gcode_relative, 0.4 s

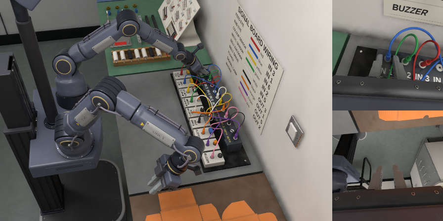R 329 -496 250, -57 0 -82, 1 -100 0, 22. L 742 227 97, 70 7 -71, 11 -99 0, 22. Base. Camera 213 -1123 1328, 16 66 -73, 98 -21 3

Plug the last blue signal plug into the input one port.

T2 G91 G1 X-68.6 Y7.2 Z42.1 A-0.5 B8.1 C-0.9 S21.6
